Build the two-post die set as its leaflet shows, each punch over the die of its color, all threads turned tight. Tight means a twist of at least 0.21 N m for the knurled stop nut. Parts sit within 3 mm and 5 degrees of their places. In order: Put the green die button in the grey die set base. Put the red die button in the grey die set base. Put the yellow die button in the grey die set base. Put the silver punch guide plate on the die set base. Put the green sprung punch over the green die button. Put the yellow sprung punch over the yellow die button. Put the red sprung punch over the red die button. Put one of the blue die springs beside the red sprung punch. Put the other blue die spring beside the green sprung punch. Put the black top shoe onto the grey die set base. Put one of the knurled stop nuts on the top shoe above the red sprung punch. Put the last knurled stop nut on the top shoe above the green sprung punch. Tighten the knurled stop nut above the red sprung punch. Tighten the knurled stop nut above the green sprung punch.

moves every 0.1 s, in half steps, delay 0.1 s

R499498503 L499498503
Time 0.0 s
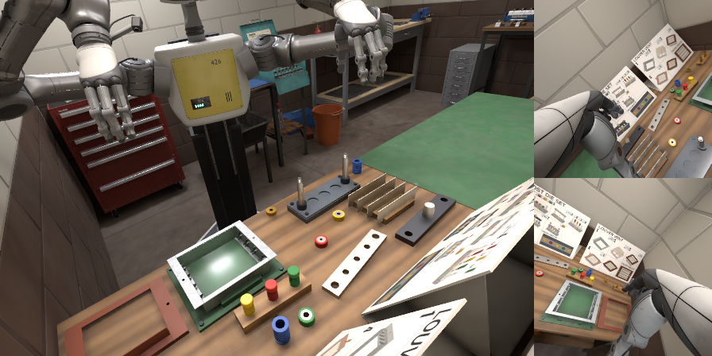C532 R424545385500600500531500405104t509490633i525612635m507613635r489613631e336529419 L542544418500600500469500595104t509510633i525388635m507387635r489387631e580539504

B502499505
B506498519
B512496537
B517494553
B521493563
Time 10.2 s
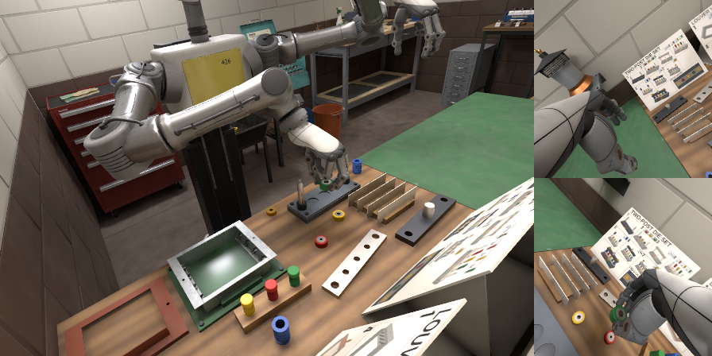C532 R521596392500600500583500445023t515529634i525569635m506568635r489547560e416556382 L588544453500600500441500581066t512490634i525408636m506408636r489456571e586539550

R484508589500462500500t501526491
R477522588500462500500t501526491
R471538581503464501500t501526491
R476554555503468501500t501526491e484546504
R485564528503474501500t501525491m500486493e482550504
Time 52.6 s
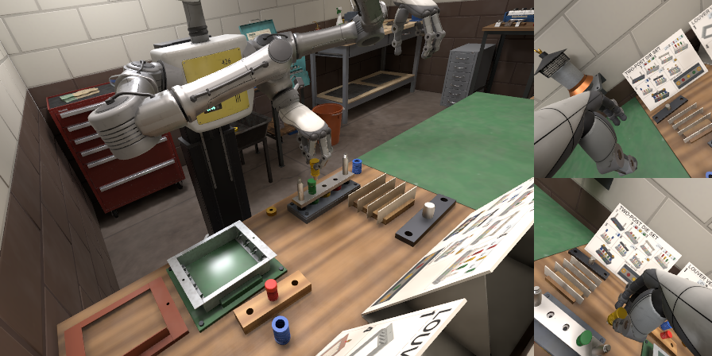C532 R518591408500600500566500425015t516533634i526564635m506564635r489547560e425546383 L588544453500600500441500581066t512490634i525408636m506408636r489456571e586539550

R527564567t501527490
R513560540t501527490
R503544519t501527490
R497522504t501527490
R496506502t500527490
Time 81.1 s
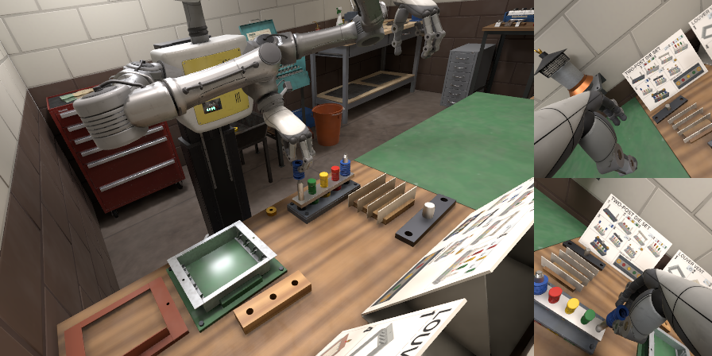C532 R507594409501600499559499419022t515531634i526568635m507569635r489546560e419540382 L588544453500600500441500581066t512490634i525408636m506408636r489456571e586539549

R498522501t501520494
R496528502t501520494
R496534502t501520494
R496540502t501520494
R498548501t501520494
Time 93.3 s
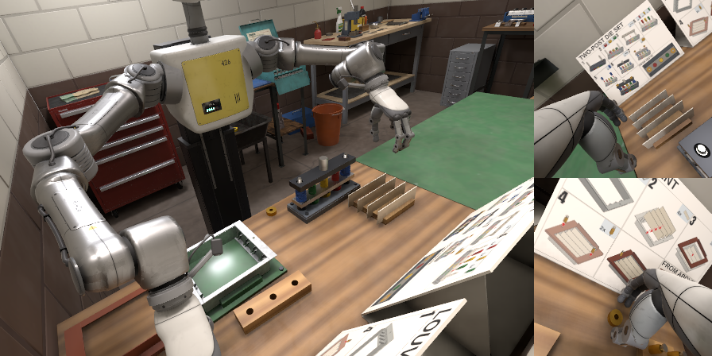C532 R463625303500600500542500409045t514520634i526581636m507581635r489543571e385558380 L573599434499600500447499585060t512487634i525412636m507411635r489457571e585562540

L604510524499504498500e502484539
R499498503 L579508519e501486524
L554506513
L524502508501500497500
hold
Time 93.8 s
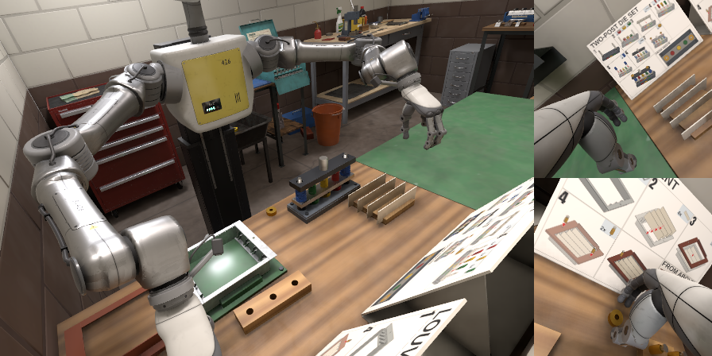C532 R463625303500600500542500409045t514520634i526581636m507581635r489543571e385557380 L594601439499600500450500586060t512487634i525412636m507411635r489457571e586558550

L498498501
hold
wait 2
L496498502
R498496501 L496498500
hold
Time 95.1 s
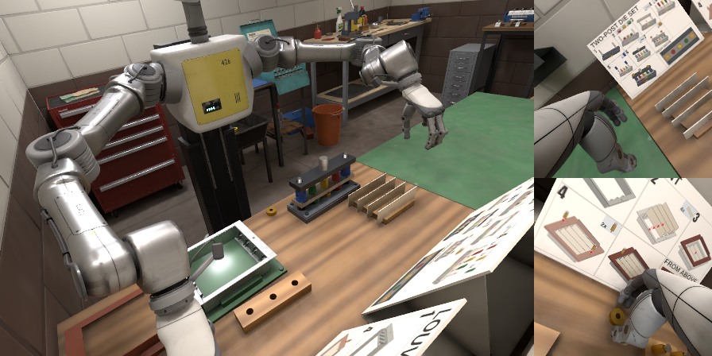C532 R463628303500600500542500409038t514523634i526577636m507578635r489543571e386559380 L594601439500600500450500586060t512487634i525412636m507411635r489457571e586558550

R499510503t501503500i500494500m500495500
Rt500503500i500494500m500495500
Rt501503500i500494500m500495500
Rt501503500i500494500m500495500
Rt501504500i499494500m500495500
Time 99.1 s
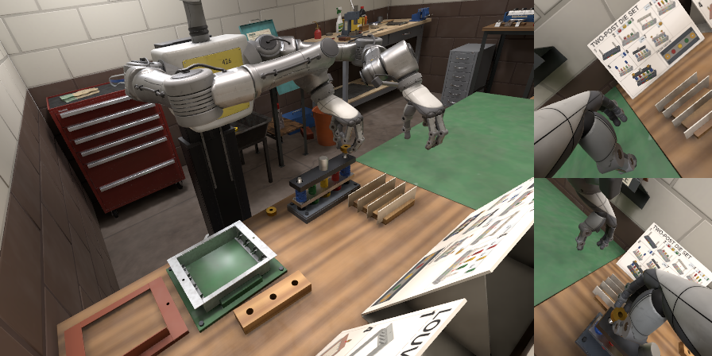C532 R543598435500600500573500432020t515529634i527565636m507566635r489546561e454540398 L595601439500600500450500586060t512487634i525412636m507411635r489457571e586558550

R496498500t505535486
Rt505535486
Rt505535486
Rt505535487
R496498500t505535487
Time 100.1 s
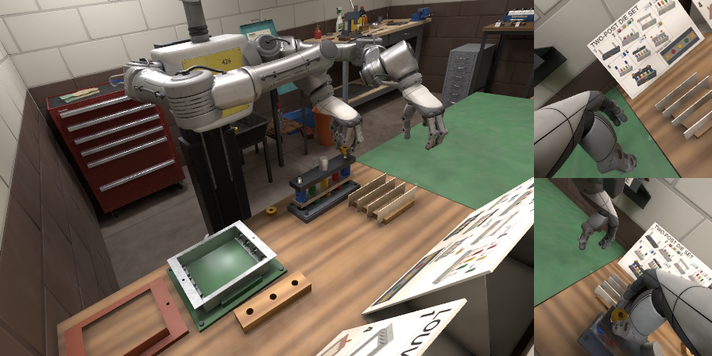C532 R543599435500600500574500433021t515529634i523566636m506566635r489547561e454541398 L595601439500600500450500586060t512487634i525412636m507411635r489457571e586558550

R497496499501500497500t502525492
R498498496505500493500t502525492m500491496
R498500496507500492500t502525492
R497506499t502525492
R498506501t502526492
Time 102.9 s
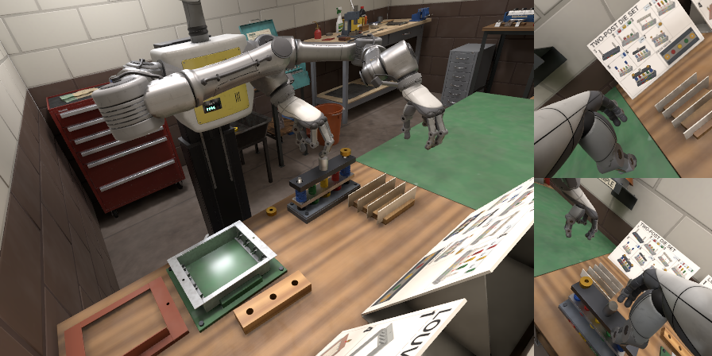C532 R515591422503600502578499438045t514520634i526581636m507581635r489544571e427537384 L595601439500600500450500587060t512487634i525412636m507411635r489457571e586558550

R393516473499492503500
R398528471499492503500
R407542471499492503500
R424566473499492503500
R446586478499492503500
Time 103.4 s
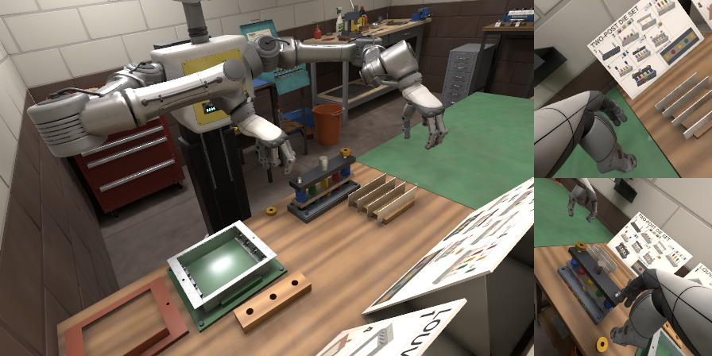C532 R490599415502600501583499444045t514520634i526581636m507581635r489544571e399540379 L594601439500600500450500587060t512487634i525412636m507411635r489457571e586559550

R470596484499492503500
R486598494499494503500
R496584500
R496560502
R498532501
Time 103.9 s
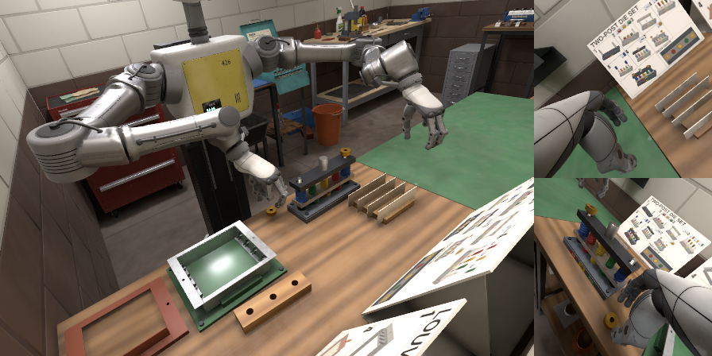C532 R485623412500600500585500448045t514520634i526581636m507581635r489544571e390555379 L595601439500600500450500587060t512487634i525412636m507411635r489457571e586559550

R498514501
hold
R498498501
hold
R498502501t501503500i500495500m500497500
R498514501t501505500i500494500m500495500
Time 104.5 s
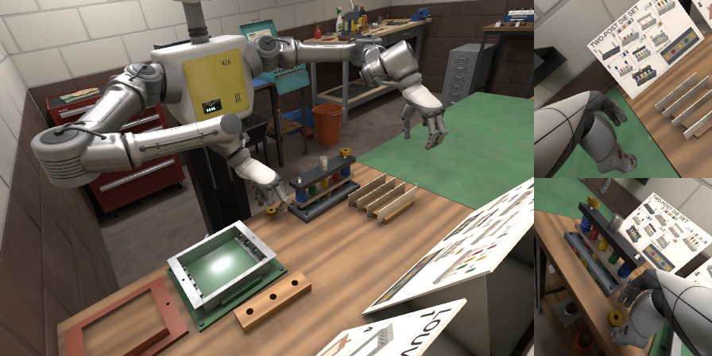C532 R485625412500600500585500448045t514520634i526581636m507581635r489544571e390556380 L595601439500600500450500587060t512487634i525412636m507411635r489457571e586559550

R496522502i500494500
R498522501t501504500i500494500m500495500
R498516501t501504500i500494500m500495500
Ri500494500m500495500
Rt501504500i499494500m500495500
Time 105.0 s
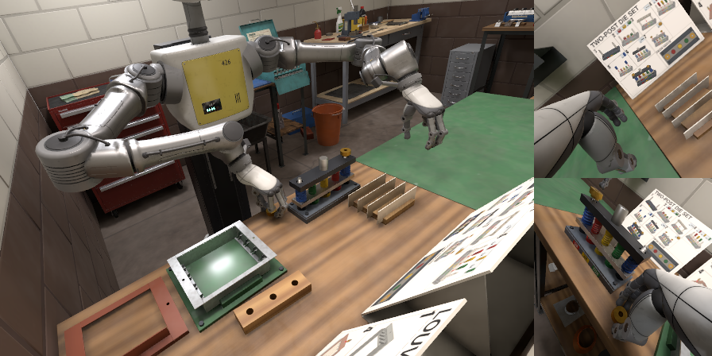C532 R485630412500600500585500448028t515527634i526570636m507572635r489544571e390559380 L595601439500600500450500586060t512487634i525412636m507411635r489457571e586559550

Rt501504500i499493500m500495500
Rt500499500i500499499m500495500
Rm500495500
Rt500503500i500496499m500499500
Rt502518496i499489498m499495497r500500499
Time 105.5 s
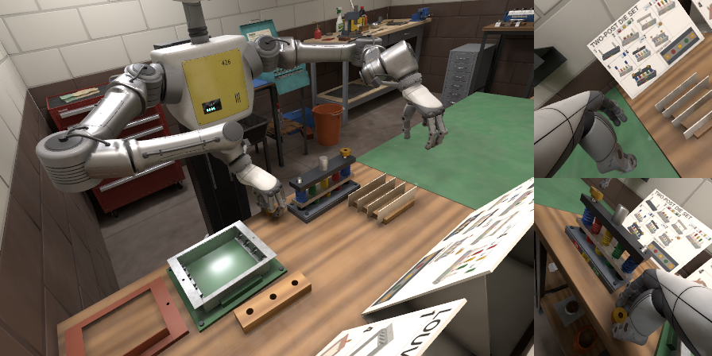C532 R485630412500600500585500448026t514526634i526568635m507567636r489544571e390559380 L595601439500600500450500587060t512487634i525412636m507411635r489457571e586559550

R498492501t503528492i498485496m499491495r500500497
R498482501500498500500t503525493i498487496m499491496
R498468496500496500500t503526492i497486495m500490496r500500497
R501456488500492500500t502526492i496485495r500500497
R508442476500488500500t503528490i496484494m500489495r500500497
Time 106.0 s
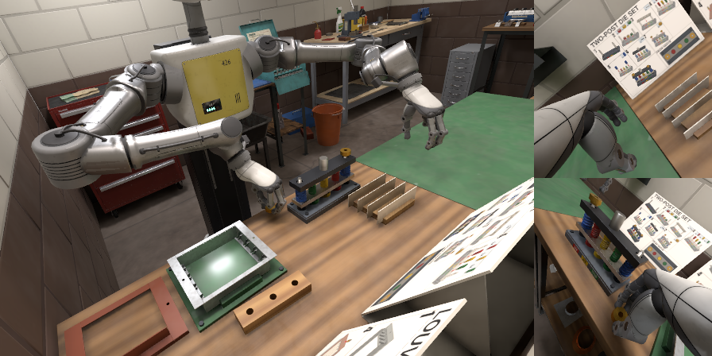C532 R485624411500600500587500450021t515529634i527566636m507567635r489544567e389555380 L595601439500600500450500587060t512487634i525412636m507411635r489457571e586559550

R515426463500482500500t503531488i496482493m499487494r500501497
R526414458500476500500t504534486i496480492m499486493r500501497
R538408461500472500500t504534486m499485493r500501497
R553414476500470500500t503534487r500501497
R565426496499472498500t503534487i497479492
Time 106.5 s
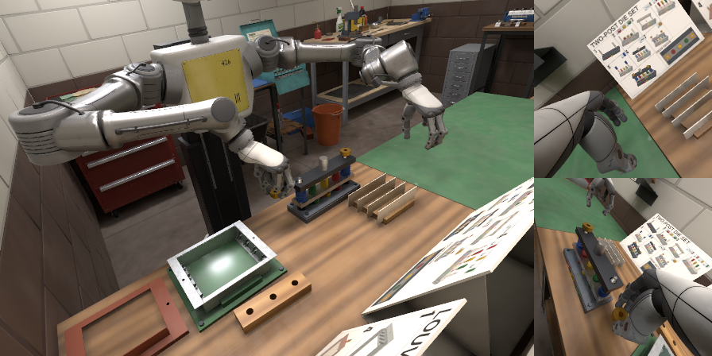C532 R492606402500600500595500467021t515530634i525566636m506567635r489545563e387543379 L594601439500600500450500586060t512487634i525412636m507411635r489457571e586559550

R566446521499476498500t503534487r500501498
R557470538500480500500t503534487r500501499
R540492540500486500500t503534487
R521506528t503534487
R504510513501498497500t503534487
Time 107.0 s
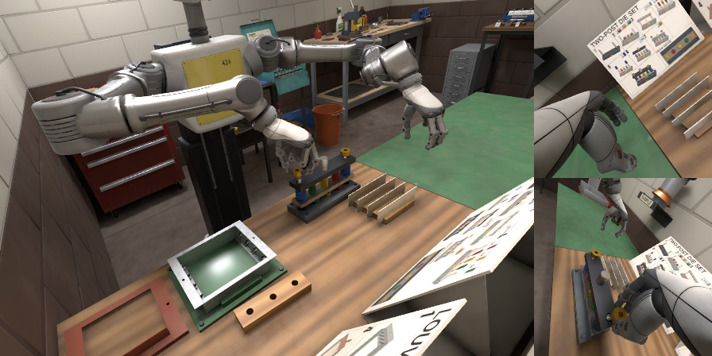C532 R507597408499600500599501485020t515530634i527566636m506567635r489546560e401539379 L595601439500600500450500587060t512487634i525412636m507411635r489457571e586559550

Rt503534487m500486494
Rt503534487
Rt503534487
Rt503534487
R498500501t503534487
R497504499504500498500t503534487
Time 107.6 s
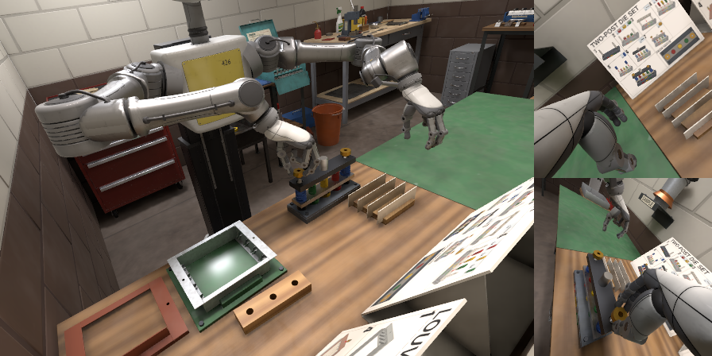C532 R507598409500600500599500485021t515530634i527566636m508567635r489546560e402541379 L595601439500600500450500586060t512487634i525412636m507411635r489457571e586559550

R497506499t503534487
R497508499t503534487
R498508501t503534487
R498508501t503534487i495479491
R498506501t503534487
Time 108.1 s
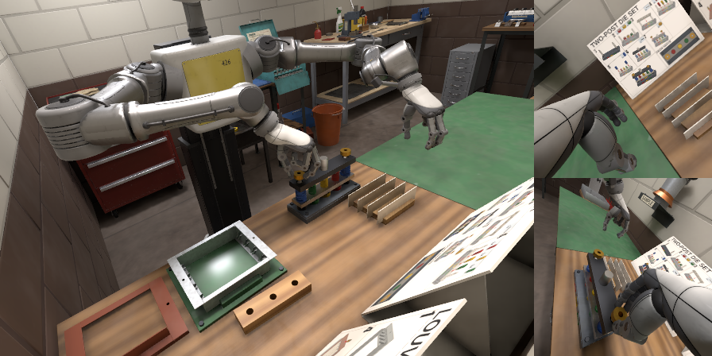C532 R507600409501600502599499485021t515530634i527566636m508567635r489546560e401542379 L595601439500600500450500586060t512487634i525412636m507411635r489457571e586559550

Rt503534487
Rt503535486
R496500500501500502500t503535486
Rt503534486
Rt503534487
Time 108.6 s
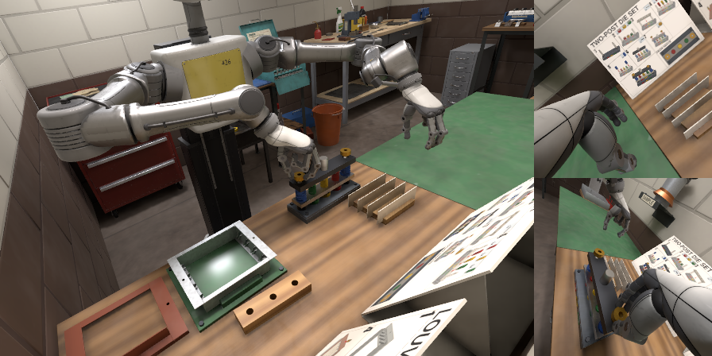C532 R507601409501600502599500486021t515530634i526566636m507567635r489546560e401543379 L595601439500600500450500586060t512487634i525412636m507411635r489457571e586559550

Rt503534487
Rt501518495i498489496m499493497 L486494503500498500500t501497500i500503500m500503500
R496502502t500499500i500499500m500499500 L466488504500496500500t501493500i500505500m500507500
Ri500501500m500501500 L437488504500492500500t501495500i500505500m500506500
L411490504500488500500t501496500i500505500m500505500
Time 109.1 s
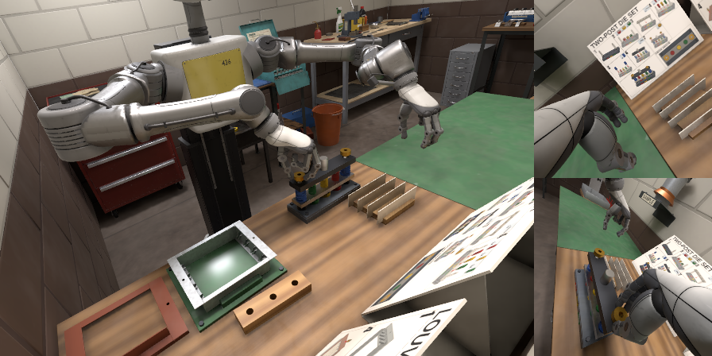C532 R507601409500600502599500486023t515528634i526567636m507567635r489546560e401543379 L591600439500600500448500585052t513483634i525415636m507415635r489457571e586559550

R496500500t500500499i500501500m500501500 L395496505500484500500t501496500i500505500m500505500
R494498501496500500500t500499500m500501500 L390498504500480500500
Rt499496500i499504500m500505500 L386502501500480500500t501496500
R496498502t499494500i499510499m500509500r500498505 L386504496502480499500t500495499i500504499m500502499r500500499e491528424
Ri499513498m500511499r500499506 L390502490503482501500t500501500i500501500m499500500r500500501
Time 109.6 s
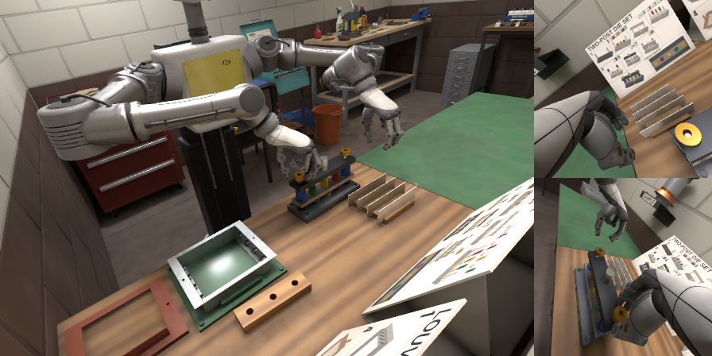C532 R507601409500600500599500485030t514525634i526571636m507572635r489546560e402542379 L564600440500600499435501576041t514478634i525421636m507421635r489457571e585564542

Rt500498500i500508499m500506500r500499507 L396500485503484501500t500500501r500500501
Ri500502500r500499506 L414500480500488500500t500501501m500499501r500500501
Rr500499505 L441500480500492500500
Ri500498500r500499503 L467500487
L485500496
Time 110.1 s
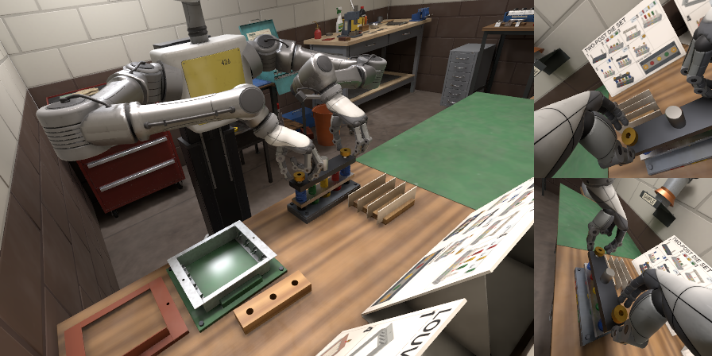C532 R507601409500600500599500486041t514522634i525580635m507580635r489544570e402542379 L543601435500600500427500568040t514477635i525422636m507421635r489457572e581570521

L496498502500498500500
L499498503
hold
R495498485 L485500487e499482480
R491498455 L464500464e489472447
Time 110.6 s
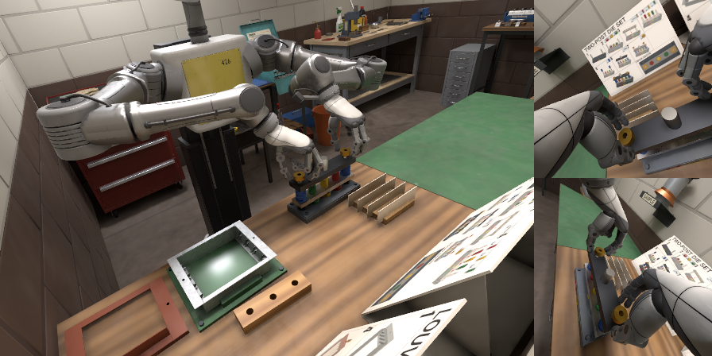C532 R507601409500600500599500486041t514522634i525579635m507579635r489544571e402542379 L542601435500600500426500567040t514477635i525422636m507421635r489457572e580571519

R505498457500500500500 L477498458e490474453
R533498495 L522498473
R541498533 L549498500
R521496546 L538498528
R503496541 L526498534
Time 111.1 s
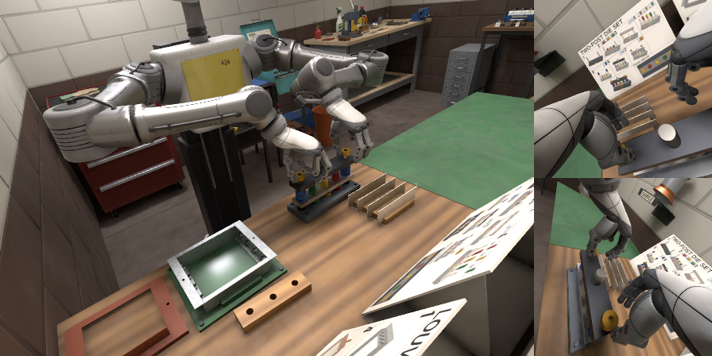C532 R511601405500600500599500486046t513517634i525579635m507579635r489544571e405543379 L543601428499600500426500568045t513483635i525422636m507421635r489457572e580566515

R511498535t501508499 L533498526t502491499
R509498540t501509499 L533500530t502490499
R487498549t502512499 L520500553t502487498
R459498538t502512499 L490500561t502487498
R437498513t500503500 L457498548t500497500
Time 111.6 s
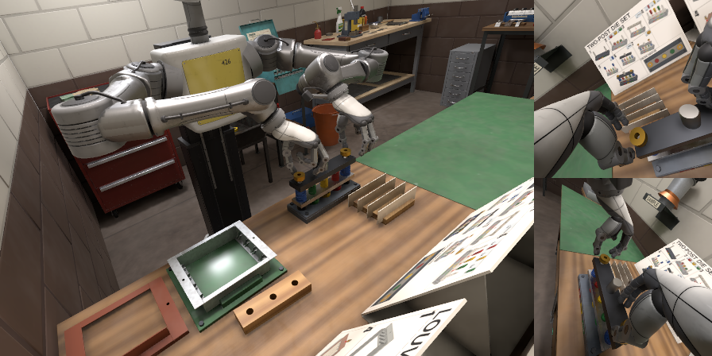C532 R510601416500600500599500486039t514524634i525579635m507579635r489544571e408542380 L549601439500600499426500567038t514476634i525422636m507421635r489457572e583565525

R444498481t500498500 L443496515t500502501e492506470
R470500457t499496501 L452498479t499504501e487504448
R488502445m498496499 L460500460
R484502441m497490498 L453500459i501509499e482500437
R489500447m497488498 L457498459i501512499e487478446
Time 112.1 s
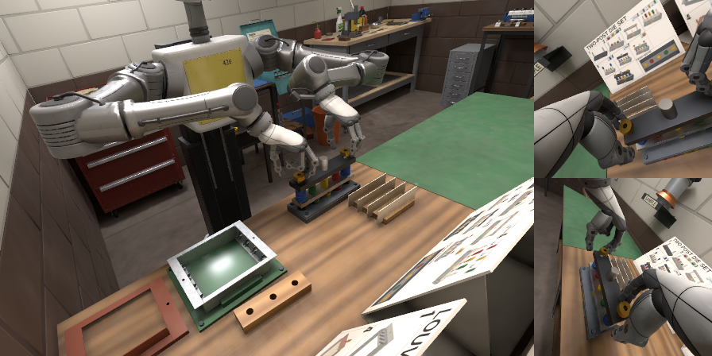C532 R503601410500600500599500487046t514523634i527583635m508586636r489544571e398541379 L540601438500600499425501566044t514477634i525414636m506418636r489457572e581567520

R513500453i498491500m499492499 L478496451i501509499m501507499e490472458
R541500479i499489499m500499500 L515496454i501502500m500510498e500478487
R564500515i500496500m501502501 L556500474i500498500m500503499
R555498538i500501500m501503501 L564500502m500500499
R521498543 L539500525m500499500
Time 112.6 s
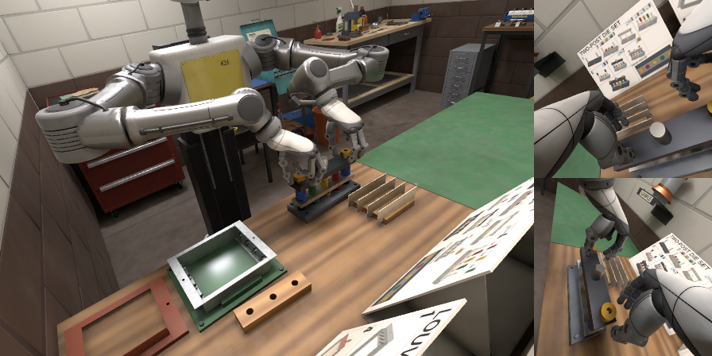C532 R511601405500600500599501486041t514520635i526577635m507578635r489544571e405543379 L543601428499600500426500568042t514480634i526422635m507422635r489457572e581561515

R501496538m500501500 L522498531
R509496536t501508499 L530498523t502490499
R509498540t501509499 L533500530t502489499
R487500551t502511499 L521500555t502486499
R460498540t502512499e479486499 L490500561t502487499
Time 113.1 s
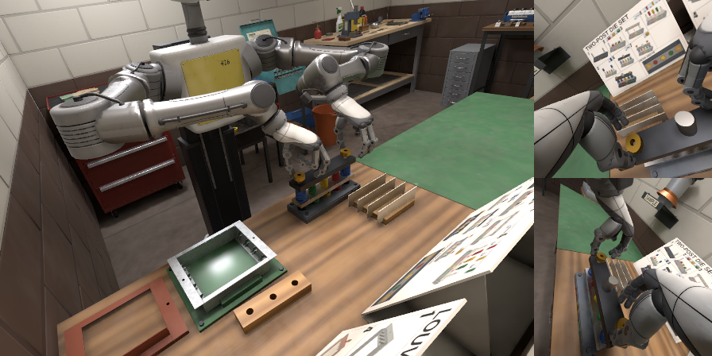C532 R511601413500600500599500486043t513519634i525579635m507579635r489544571e408542380 L548601435500600500426500567042t514480634i526422635m507421635r489457572e583561522

R438496511t501503500 L456498547t500498500e501502506
R443496479t500498500 L444496513t499503500
R470498457 L451496478
R487504446 L458502461
R484504441m497490498 L453502459i501509499
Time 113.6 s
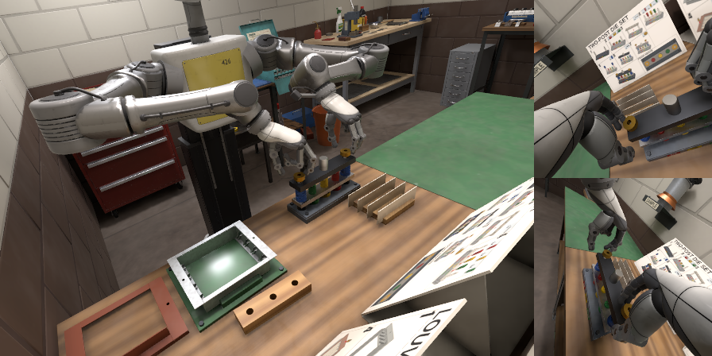C532 R503601413501600500599499487044t514524634i525579635m509588637r489544571e399539379 L541601440500600499425501567043t514476634i524412636m507421635r489457572e583561523

R489502447t500499500m498488497 L459498458t500501500i501512499
R513500453i498492499m499492498 L478498451i500509499
R541500479i498489499m500499500 L515498454i501502500m501510498
R564500515i500496500m501502501 L556498474i500498500m500503499
R553500538i501500500m501503501 L564500502m500500501
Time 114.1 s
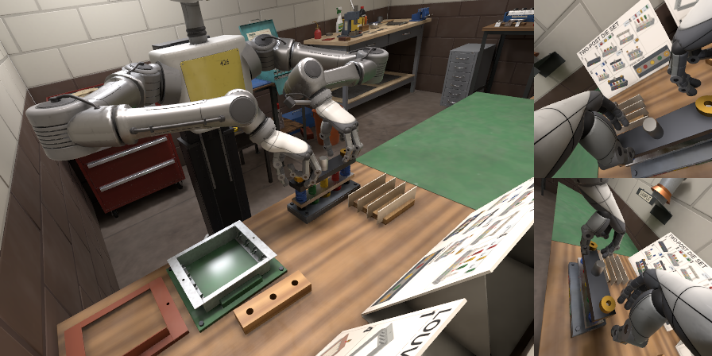C532 R506601402500600501599500486038t514523634i525577635m506576635r489544571e398541379 L538601428500600500426500568038t514477634i526424635m507422635r489457572e579563511

R521498543i501502500 L539500525e516488541
R501496538 L522498531e514488538
R509496536t501508500 L530498523t502490500e511494535
R509498540t501509499 L530500530t502489500
R487500551t502512499 L521500555t502486499m500500499
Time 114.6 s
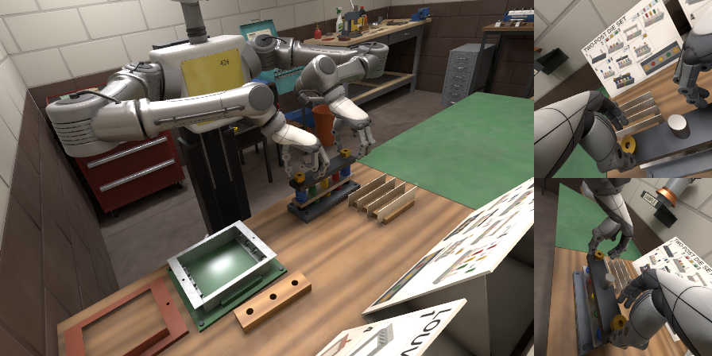C532 R511601411500600500599500486048t513514635i526579635m507578635r489544571e407541380 L547601433500600500426500567049t512487635i526421635m507421636r489457572e582561520

R460500540t502512499 L490500561t502486499
R438496511t500503500 L458498546t500497500
R443496479t500498500 L444496513t500503500
R470500457t499496500 L452498479t499505500
R488502445 L458500461i501502500
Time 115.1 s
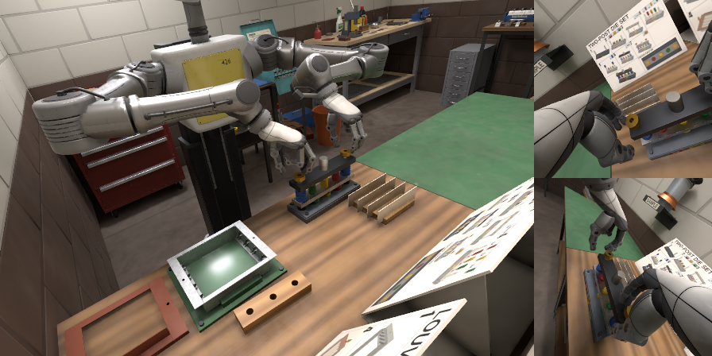C532 R502601415501600500599499486041t514525634i526579635m509585636r489544571e401540379 L542601442501600499426501567040t514475634i524416635m507421635r489457572e584562526

R486502440m497490498 L452500457i501509500e481504436
R489502447m497489497 L459498458i501512499
R511500454i497492499m499492498 L477496449i500509499
R539500480i497490499m500499500 L515498454i501502500m501510499
R564498515i499496500m501502501 L556498474i500498501m500503500
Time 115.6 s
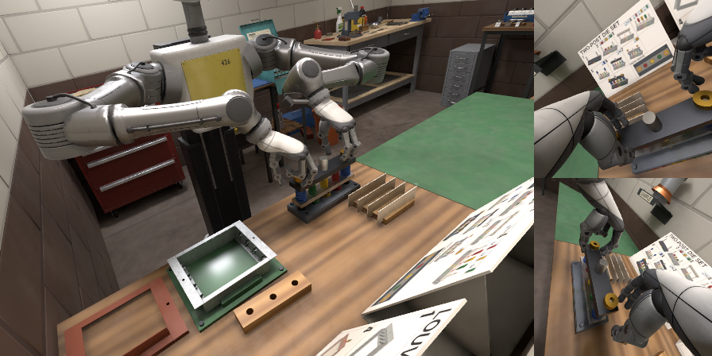C532 R503601402500600500599500486039t514523634i526579635m506576634r489544571e396541379 L535601430500600500426500568039t514477634i526424635m507420635r489457572e580563512

R555500538i500500501 L564500502m500501500
R523498542 L539500525i500498500m500499500
R501498538m500501500 L522498531
R509498536t501508500i501501500 L530498525t502490500m500499500
R509498540t501509500 L533500530t502489500
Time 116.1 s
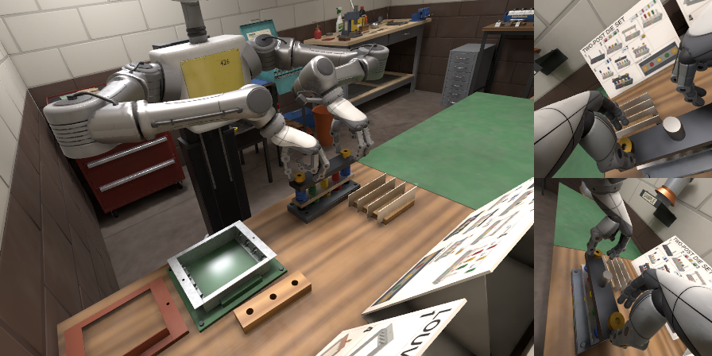C532 R510602409500600500599500486046t513516634i525578636m507578635r489544571e406541379 L545601432500600500426500567048t513486634i526421635m507422635r489457572e582562518

R487498551t502512499 L520500553t502486499e514488551
R460498540t502512499 L490500561t502487499
R436498512t501503499 L456498547t500498500
R443498479t500498500 L444496513t499503500
R470500457t499496500 L451498478
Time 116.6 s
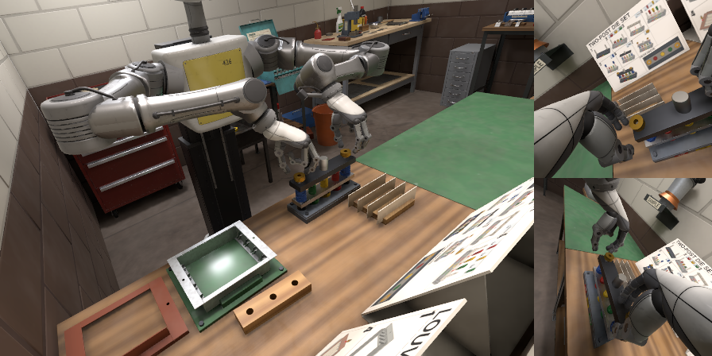C532 R504601416500600500599500486037t515526634i526579636m507579635r489544571e404540379 L544602443500600499426501568036t515473634i526421635m507421635r489457572e584561528

R488502445 L458500461t499503500
R484502441m497490499 L453500459i501510499
R490502453m498488498 L464498464i501513499
R515500472i497492499m499492499 L491498464i500509499m501507499
R530500503i497489499m500499500 L521498480i500501500m500510498
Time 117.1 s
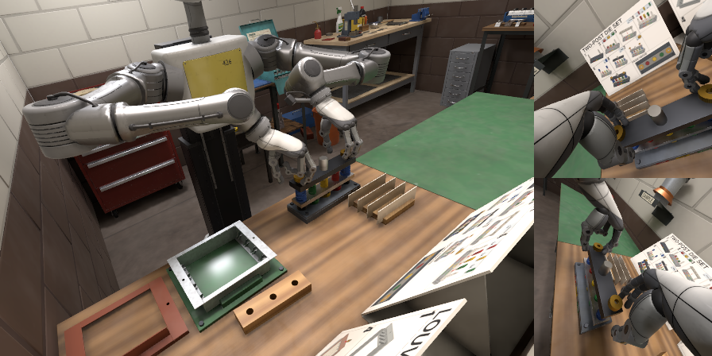C532 R502602405500600500599500486043t514523634i527586636m506577635r489544571e395540379 L537602434500600500426500567042t514477634i526423635m507415636r489457572e581563514

R529498530i498492498m500502500 L538498510i500498500m500505499e513488534
R516500537i500499500 L530500525i500497500m500501500
Ri501502500m500502500 L514498520i500498500m500499500
hold
Lm500499500
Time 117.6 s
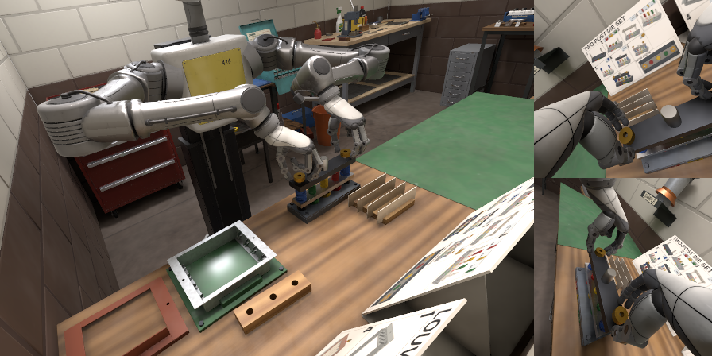C532 R507602409500600500599500486039t514523634i525578635m506578635r489544571e402541379 L543602435500600500426500568039t514477634i526422635m507422635r489457572e582561519

hold
R499498503
hold
R501496506 L499498503
hold
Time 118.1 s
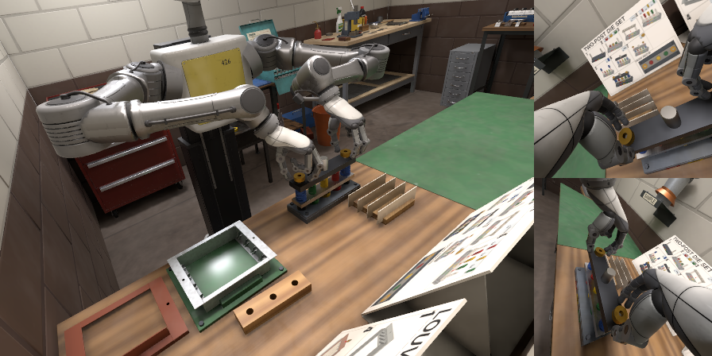C532 R507602409500600500599500486040t514523634i526579635m506579635r489544571e402541379 L543602435500600500426500568039t514477634i526422635m507422635r489457572e582561520

hold
hold
R494500470 L477500476
R494500447 L464500455
R515500468 L493500459
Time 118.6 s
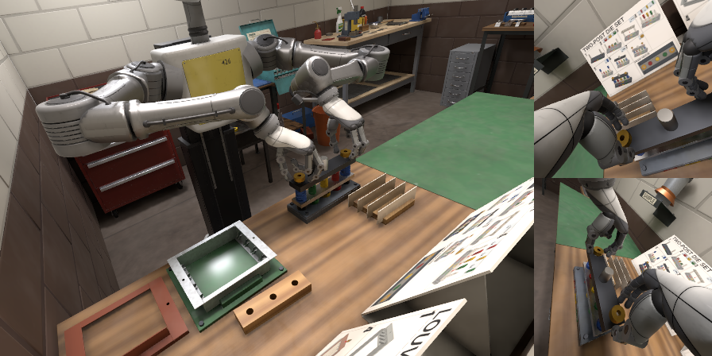C532 R507601406500600500599500486040t514523634i526579635m506579635r489544571e401541379 L540602432500600500426500568039t514477634i526422635m507422635r489457572e582562517

R538498514 L539498485
R532498542 L548498516
R511496544 L528498533
R504498540t501506500 L530498532
R514498538t501508500 L535498525500502500500t502489499
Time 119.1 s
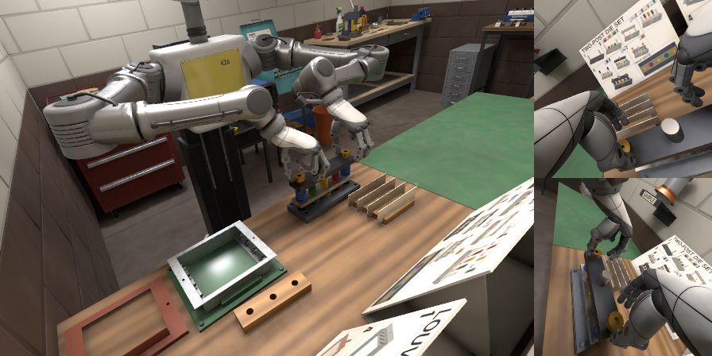C532 R510602408500600500599500486046t513516634i526579635m506579635r489544571e406541379 L544602431500600500426500567048t513486635i526422635m507422635r489457572e581562517

R500500545t502510499 L527500540t502487499e514486547
R473500549t502512499e496490500 L508500561t502486498
R446498527e465486497 L472500556t501493499
R438496497t500499500 L447496533t500501500
R457498468 L445496496t499504501
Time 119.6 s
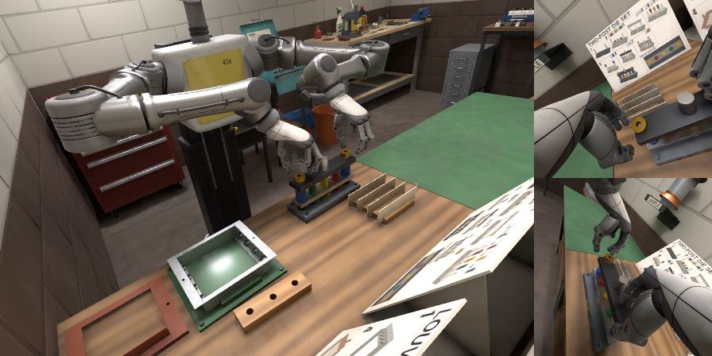C532 R506602417500600500599500486036t515526634i526579635m506579635r489544571e406539380 L546602442500600499426500568035t515473633i526422635m507422635r489457572e585560528

R483500453 L460498469
R491502442t500498500 L457500459
R484502441m498491498 L453500459i501511499
R499500449m499491498 L465496453i500511499
R524500463i498492500m500497500 L494498447m501509499
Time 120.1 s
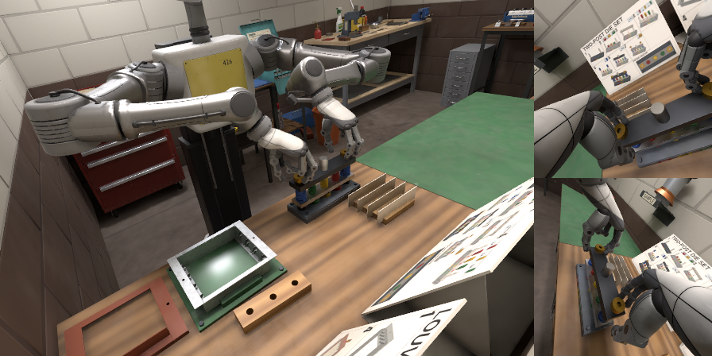C532 R502602405500600500599500486044t514523634i527586636m506579635r489544571e396539379 L537602435500600500426500567044t514477634i526421635m506413636r489457572e581563516

R552500496i498492500m500500501 L535498462i500500501m500507499
R561498528i500498500m501502501 L565500487i500498501m500501500
R538498544i500501500 L555500515e517486543
R506498539m500501500 L526498530i500499500
R504498538t501507500i500501500 L525498528t502491499m500499500
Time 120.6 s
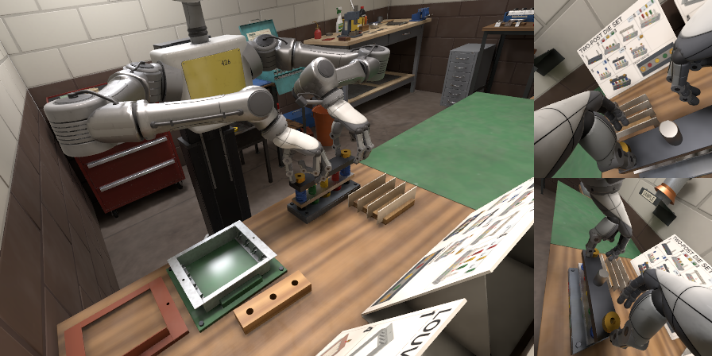C532 R511602407500600500599500486047t513516634i526578635m507579636r489544571e406540380 L544602429499600500427499568048t512486635i526422636m507422635r489457572e581562516

R513498536t501509500 L534498523t502489499
R500500545t502510500 L527500540t502487499
R473500549t502513499 L508500561t503485499
R447498529t501507499 L472500556t501493499
R437496496t500499500 L447496533t500501500
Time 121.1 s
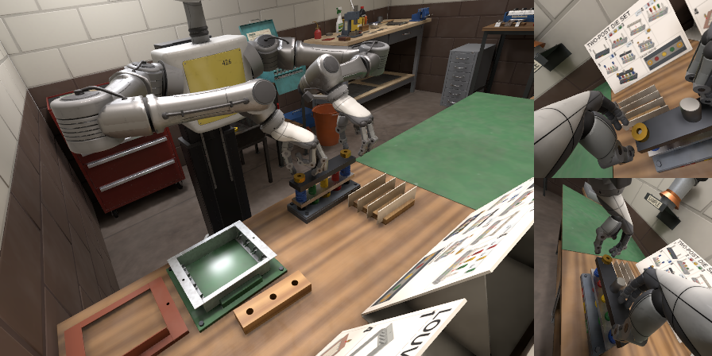C532 R509602417500600500599500486037t515526634i525579635m507579636r489544571e408540380 L549603441500600500426500568036t515473634i526422636m507421635r489457572e584560527

R456498466 L445496494t499504501
R482500451t499496501 L459498467t499504501
R491502442t500498500m498494499 L457500459
R484502441m498490498 L453500459i501511499e480504438
R499500449m499490498 L467498452i501511499
